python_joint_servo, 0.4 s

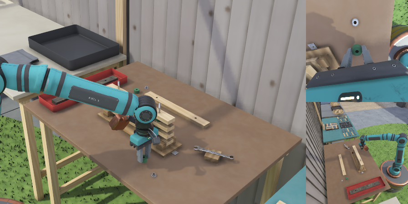R joints 53 10 100 0 70 -130, 470 -541 46, 0 0 -100, -98 22 0, 29. Camera -587 -1222 1052, 73 45 -51, 54 -84 3
arm.servo_j([0.923, 0.171, 1.750, 0.001, 1.222, -2.276])
arm.gripper.move(0.029)

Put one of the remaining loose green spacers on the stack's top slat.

arm.servo_j([0.902, 0.151, 1.574, 0.000, 1.418, -2.254])
arm.gripper.move(0.020)
